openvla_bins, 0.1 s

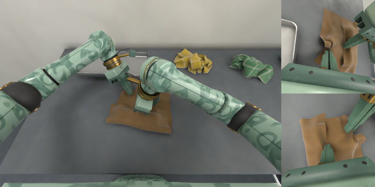R -12 56 492, -27 50 82, 18 -81 56, 0. L -46 -11 540, 45 80 41, -24 54 -81, 2. Base. Head 0 55. Camera 1317, 0 -57 -82

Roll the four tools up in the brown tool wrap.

128 128 128 128 128 128 2 128 128 128 128 128 128 7 128 128 128 128 128
